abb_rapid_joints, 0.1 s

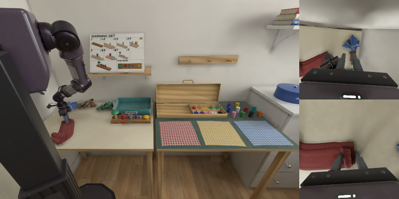R joints 26 5 -37 49 -48 -61 -5, 459 -69 816, -5 1 -100, 99 -13 -5, 41. L joints 7 -6 -15 99 -20 -78 95, 546 23 1059, 43 -26 -87, 75 -44 50, 22. Torso joints 944. Base. Camera -652 -230 1482, 77 -42 -48, -48 -87 -2
T_ROB_R: MoveAbsJ [26.1,5.0,-37.4,49.1,-48.3,-61.3,-5.5], vmax, fine, tool0;
T_ROB_R: g_MoveTo 41.0;
T_ROB_L: MoveAbsJ [7.1,-5.9,-15.1,99.3,-19.9,-77.8,94.8], vmax, fine, tool0;
T_ROB_L: g_MoveTo 21.8;
Set_torso [944.2];
Set_base [0.0,0.0,0.0];

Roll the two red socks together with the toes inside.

T_ROB_R: MoveAbsJ [26.3,4.8,-37.8,48.1,-47.6,-60.7,-6.0], vmax, fine, tool0;
T_ROB_R: g_MoveTo 31.0;
T_ROB_L: MoveAbsJ [7.2,-5.9,-15.1,99.2,-19.9,-77.8,94.7], vmax, fine, tool0;
